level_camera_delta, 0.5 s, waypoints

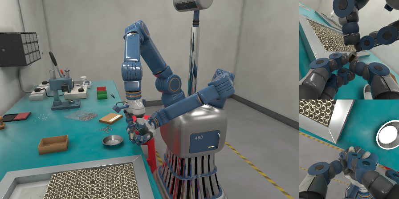R -59 357 729, 3 100 -4, -57 5 82, 35, tips 0 -15 112, 15 2 116, -15 83 108. L -70 408 735, -58 5 -81, -68 -58 45, 0, tips 0 12 109, 15 -10 112, -16 1 106. Camera 486, 0 32 95, 100 1 0

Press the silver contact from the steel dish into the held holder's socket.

R504491504501500500499t500501499i501500500m500500500 L500501501t503490493i494518482m500503498
